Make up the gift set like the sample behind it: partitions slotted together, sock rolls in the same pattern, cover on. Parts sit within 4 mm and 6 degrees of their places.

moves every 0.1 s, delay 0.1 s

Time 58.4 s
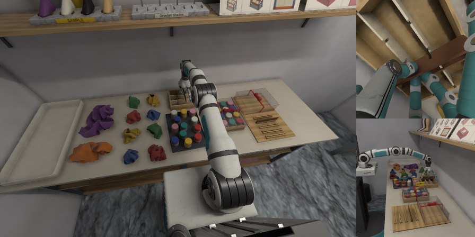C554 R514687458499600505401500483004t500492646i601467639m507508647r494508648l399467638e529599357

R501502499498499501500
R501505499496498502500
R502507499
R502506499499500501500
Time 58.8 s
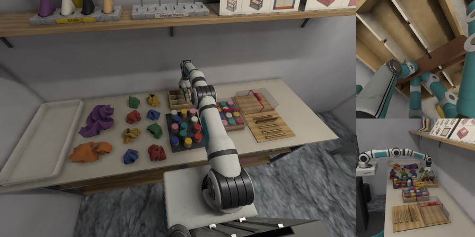C554 R514689459498600502402498482004t500492646i601467639m507508647r494508648l399467638e530604358

R501503499
R500502500
R500502500502500500500
R501504497504500501500
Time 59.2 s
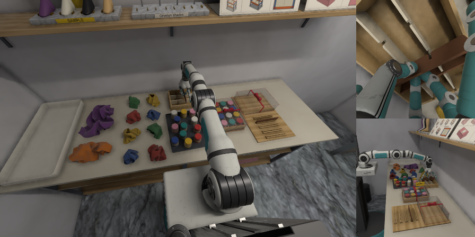C554 R514691459497600501402497482004t500492646i601467639m507508647r494508648l399467638e530609359

R502505496504500501500
R502509497
R501513498
R501514498m497498498r502498498l499500500
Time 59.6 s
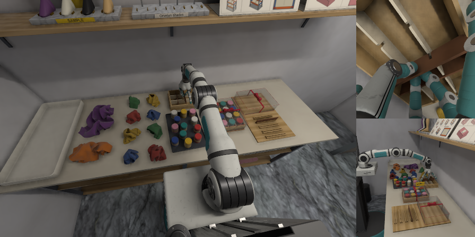C554 R514694459496600506402497482004t500492646i601467639m507508647r494508648l399467638e530602358

R501510498t500501499m499499499r501499499l499500500
R501506499t500499500m501500500r499500500l501500500
R501503499m501500500l501500500
Rt500499500m501501500r500501500
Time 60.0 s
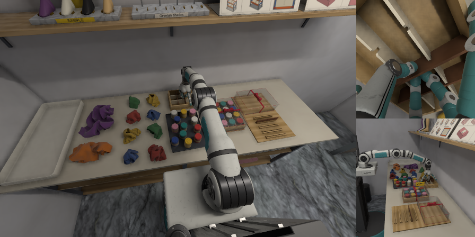C554 R514699458496600505402497482005t500491646i602467637m508509648r493509648l399467638e530606358

Rt500499500r500501500
Rt500497500m502503500r498503500
Rt500494500i502499499m502504499r496505499l496499498
Rt500496500i506498495r497504499l493498495
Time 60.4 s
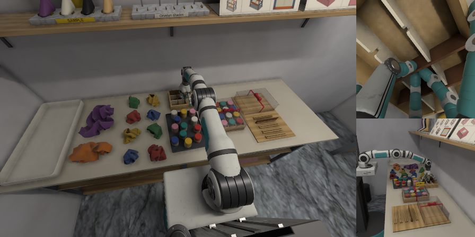C554 R514699458496600505402497482009t500489646i603467637m509510648r493510648l399467638e530606358

Rt500497500i507498495m500502499l492497494
R501492499i507498494m500501500r500501500l493497494
R501478499l495498496
R501464498l497499497
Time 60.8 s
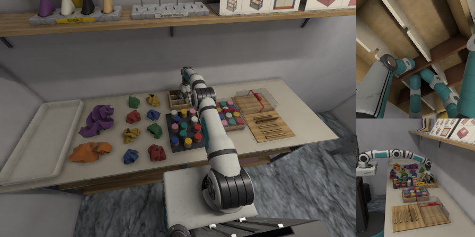C554 R514699458496600505402497482017t500484646i610464632m510513646r490513647l391464632e530605358

R501454498
R508453495500502500500l499500499
R521459491499506500500i501500499
R535472486499510500500
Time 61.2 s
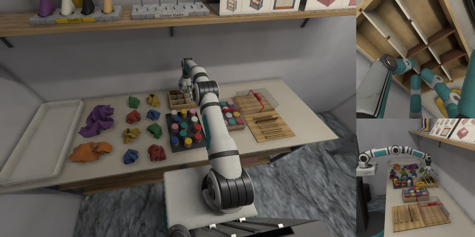C554 R515681458496600506402497483017t500484646i612464630m510513647r490513647l388464630e531593356

R545486482499512500500
R551495480499514500500
R553498479499515500500
R552498479499515500500
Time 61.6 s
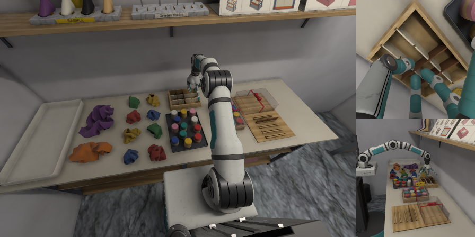C554 R532674452497600505400497500017t500484646i613464629m510513647r490513647l387463629e539578351

R552498479499514500500
R552497480499514499500
R552497480499515499500
R551498480499515500500
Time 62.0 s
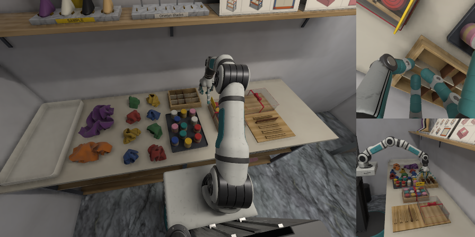C554 R554673443498600505402497521017t500484646i613464629m510513647r490513647l387463629e548570347

R551498480499515500500
R552497480499515499500
R552497480499514499500
R551498479499514499500
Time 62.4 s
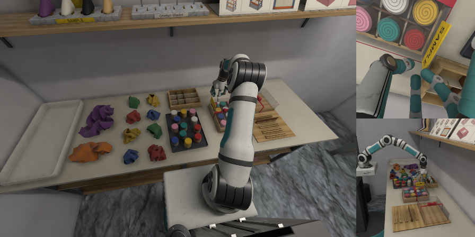C554 R576673435499600504410498543017t500484646i613464629m510513647r490513647l387463629e557565343

R551498479500515499500
R551497480500515499500
R551497480499514500500
R551498480499514500500
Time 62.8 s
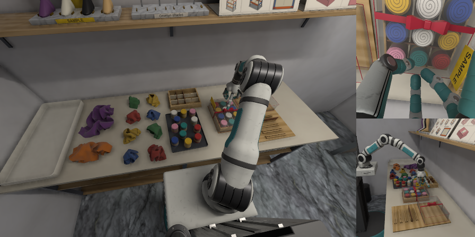C554 R598672427501600503421499561017t500484646i613464629m510513647r490513647l387463629e566564339

R551498479500515499500
R551497479500515499500
R551497480500515499500
R551498480500515499500
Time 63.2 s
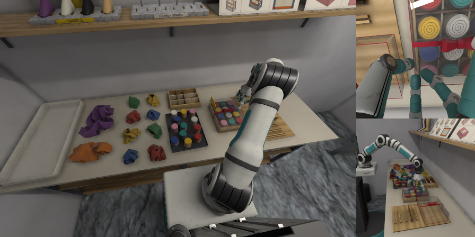C554 R620672419502600503436499577017t500484646i613464629m510513647r490513647l387463629e576565335

R551498480500514499500
R551497479500514499500
R550497479500515499500
R550498479500515499500
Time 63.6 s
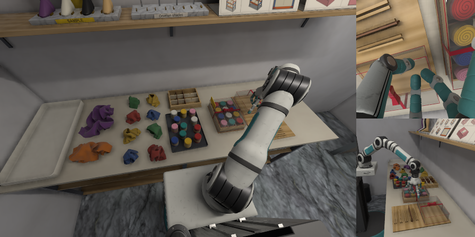C554 R642671410503600502454500589017t500484646i613464629m510513647r490513647l387463629e585569333

R550499480500514499500
R547508481500513498500
R540522483500512498500
R528534488500509499500
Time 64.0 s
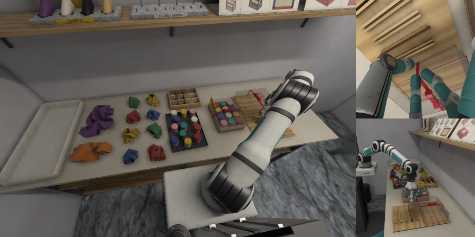C554 R665674402505600501476500597017t500484646i613464629m510513647r490513647l387463629e598580330

R513539494
R503537498
R499531499
R499521499
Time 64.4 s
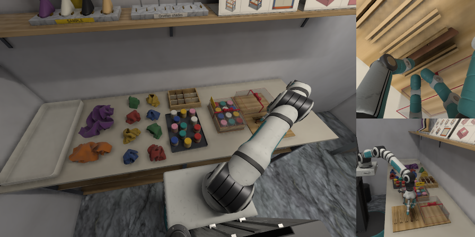C554 R671688399505600500482501598017t500484646i613464629m510513647r490513647l387463629e601589331

R499509499
hold
hold
hold
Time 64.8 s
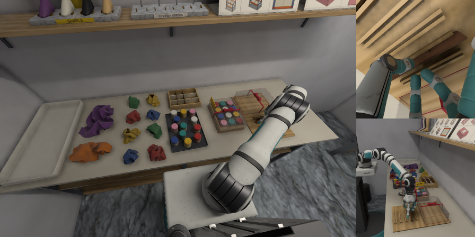C554 R671694399505600501481500598017t500484646i613464629m510513647r490513647l387463629e602592332

hold
R498498499
R497498499
hold
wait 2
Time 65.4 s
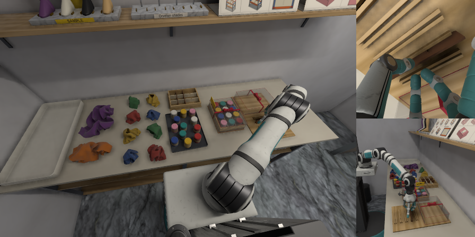C554 R671694400505600501481500598017t500484646i613464629m510513647r490513647l387463629e601591332

R499506499
R500513500t500501500m499499500r502498499
R500516500t500504500m497496500r503495499
R500512499501501500500t500504500r503495500
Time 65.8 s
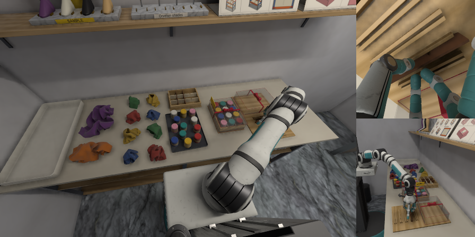C554 R671698400505600500481501598015t500484646i613464629m510513647r491513647l387463629e602593333

R499507499t500505500m497496500r503496500
R499501499t500505500m496496500r503496500
Rt500505500m496495500r504495501
Rm495494501r504495501
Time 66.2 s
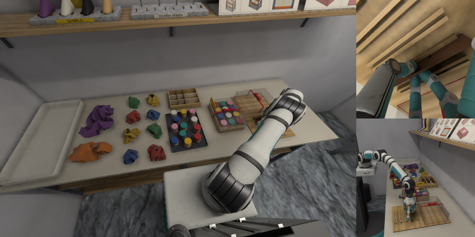C554 R671700400505600501482500598005t500490647i613464629m507509648r493508648l387463629e602596333

Rt500503498m495494499r503496497
Rt500508495i496501504m494493493r506493493l505501504
R499497499t500510493i494502505m493492491r507492491l506502505
R499485499t500508495i494502505m495494493r506494494l506502505
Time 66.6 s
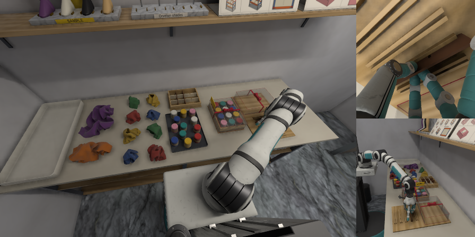C554 R671700400505600501482500598002t500491647i611464631m506507649r494507648l390464631e602596333

R499471498t500505497i494502505m496496496r505495496l506502505
R500457499t500504498i494502505r504495497l506502505
R500451499t500503498i494502504m496496497l506502504
R499447499i494502504m497497497l506502504
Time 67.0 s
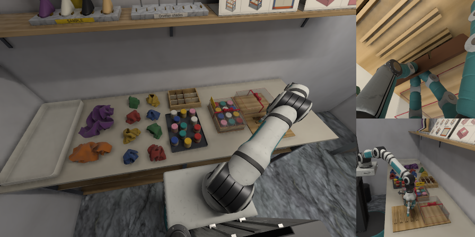C554 R671687400505600501482500598003t500492646i604467637m507508648r494508648l397466637e601589332

R497448499500499500500t500503498i495501503m496496497r503495497l506502504
R488454503500496500500r503496497l503501502
R476463509499493500500i499500501l501500500
R463478515499489500500i501500499l498500499
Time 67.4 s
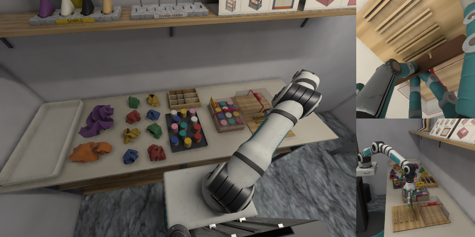C554 R667667401505600502479500598003t500491646i598468640m507508647r494507647l403468641e597578329

R453492519500486501500t500503499
R449499520500484501500i502499499l498499499
R449499521500484500500i502499499l499499499
R449499521500484500500l499499499
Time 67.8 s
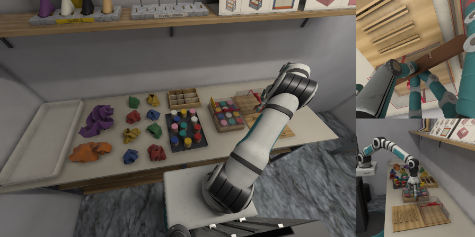C554 R648664409504600502459500591003t500491646i600467639m506508647r493507647l400468640e588569331

R449499521500485501500
R449499521500485501500l499500499
R449499520500484501500i501500499
R449499520500484500500
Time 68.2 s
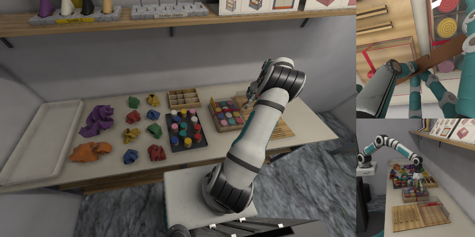C554 R627664419503600502439500579003t500491647i601467639m506508647r493507647l400467639e579565334

R450499520500484500500l499500500
R449499521500484501500
R449499521500485501500
R450499521500485500500
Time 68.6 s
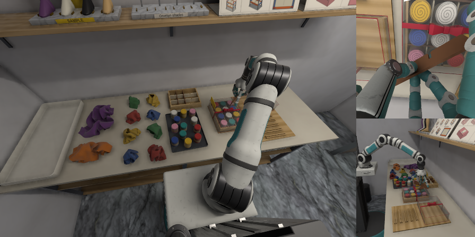C554 R605664428502600503422500563003t500491647i601467638m506508647r493507647l398467638e570564337

R450499520500484500500
R449499520500484501500
R449499521501484501500
R450499521501485500500
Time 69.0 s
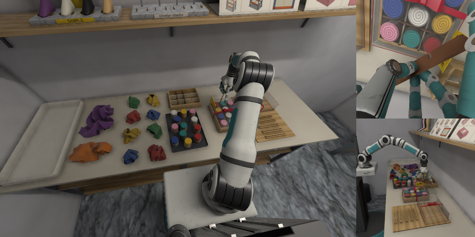C554 R584664437501600503410500543003t500491647i601467638m506508647r493507647l398467638e561565342

R450500521501485500500
R450499521501484500500
R450499521500484501500
R450499521500485501500
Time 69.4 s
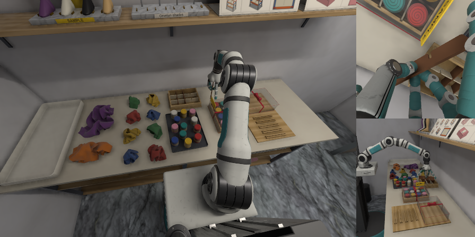C554 R562664446501600504402500521003t500491647i601467638m506508647r493507647l398467638e552570346

R450500520501485500500
R450500520501484500500
R451503520501484500500
R457515518501486500500
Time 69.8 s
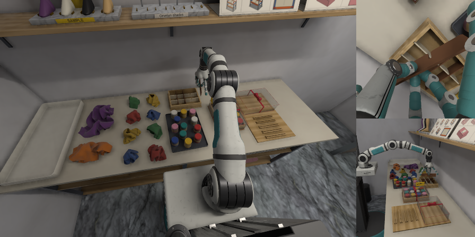C554 R538665457500600504400500495003t500491647i601467638m506508647r493507647l398467638e541583354

R465527515501489501500
R479536509501494501500
R492539503
R499535499501499500500
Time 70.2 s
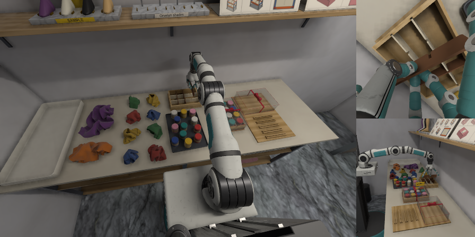C554 R528677461499600505401500484003t500491647i601467638m506508647r493507647l398467638e536596357

R501527498
R501515499
hold
hold
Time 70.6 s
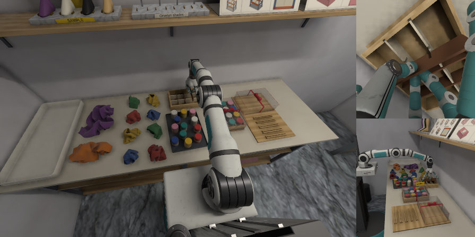C554 R528687461499600505401500484003t500491647i601467638m506508647r493507647l398467638e536602358

hold
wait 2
R503499498
hold
hold
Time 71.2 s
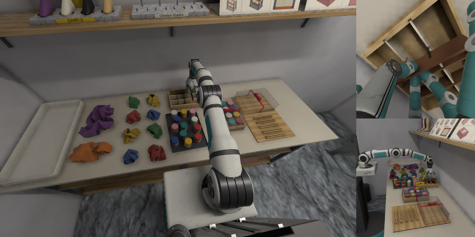C554 R529687461499600505401500484003t500491647i601467638m506508647r493507647l398467638e536602358

hold
R500502498502499500500
R499504497504499500500
R499505497503499500500
